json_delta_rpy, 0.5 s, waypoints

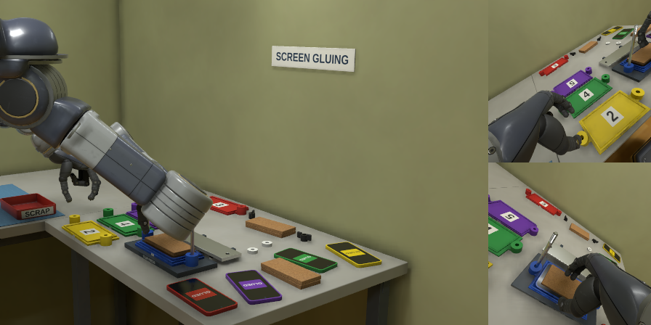R 408 -47 77, 1 7 -100, 100 0 1, 41, tips 15 18 124, 24 75 125, 6 75 125, -10 40 66, -21 39 59. L 370 296 75, -5 -27 -96, -98 20 0, 43, tips 15 -18 125, 24 -75 126, 6 -75 126, -10 -40 66, -22 -39 59. Base. Camera -246 -1198 500, 60 77 -20, 79 -61 2

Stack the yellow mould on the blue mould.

{"right": {"position": {"x": -70.4, "y": 75.6, "z": 1.1}, "rotation": {"roll": 10.6, "pitch": 0.4, "yaw": 0.0}, "grip": 0.35, "thumb": {"thumb_x": 0.8, "thumb_y": 6.3, "thumb_z": -1.1}, "index": {"index_x": -0.2, "index_y": -4.6, "index_z": -1.2}, "middle": {"middle_x": 0.0, "middle_y": -4.2, "middle_z": -1.2}, "ring": {"ring_x": 0.0, "ring_y": 0.2, "ring_z": -1.3}, "little": {"little_x": 0.0, "little_y": 0.0, "little_z": -1.3}}, "left": {"position": {"x": -7.1, "y": 0.4, "z": -11.4}, "rotation": {"roll": -5.1, "pitch": 1.1, "yaw": -2.0}, "grip": 0.35, "thumb": {"thumb_x": 0.1, "thumb_y": -6.2, "thumb_z": -0.7}, "index": {"index_x": -1.2, "index_y": 5.0, "index_z": -0.2}, "middle": {"middle_x": 0.0, "middle_y": 5.1, "middle_z": -0.3}, "ring": {"ring_x": 0.0, "ring_y": 0.0, "ring_z": -2.3}, "little": {"little_x": 0.1, "little_y": -0.2, "little_z": -1.2}}, "base": {"forward": -0.1, "left": 0.7, "turn_left": 0.0}}
